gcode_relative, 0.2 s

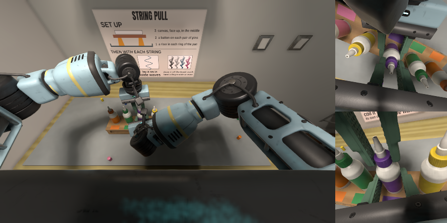R 464 131 952, 85 25 -46, 27 -96 -2, 38. L 468 131 1010, 0 0 -100, -21 98 0, 23. Base. Head 0 50. Camera 126 0 1408, 64 0 -77, 0 -100 0

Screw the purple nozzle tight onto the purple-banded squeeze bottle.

T1 G91 G1 X0.0 Y0.0 Z0.0 A0.0 B0.0 C0.0 S31.5
T2 G91 G1 X-0.9 Y0.1 Z-0.1 A-0.2 B-0.1 C-23.0 S8.3
